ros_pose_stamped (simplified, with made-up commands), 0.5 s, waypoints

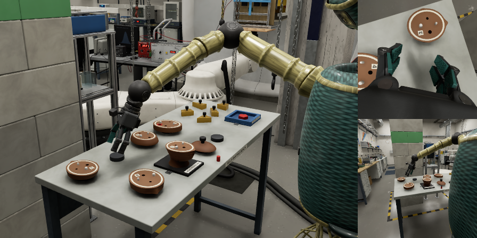R 872 60 124, 34 28 -90, 64 -77 0, 78. Base. Camera 228 1158 686, 31 -89 -34, -94 -33 1
pose: {position: {x: 0.8724, y: 0.0598, z: 0.1240}, orientation: {x: -0.916, y: -0.332, z: -0.211, w: 0.076}}
gripper: {position: 0.0783}
base: {forward: 0.0000, left: 0.0000, turn_left: 0.000}

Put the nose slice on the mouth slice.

pose: {position: {x: 0.9857, y: 0.1427, z: 0.0980}, orientation: {x: -0.815, y: -0.531, z: -0.196, w: 0.126}}
base: {forward: -0.0001, left: 0.0000, turn_left: -0.001}
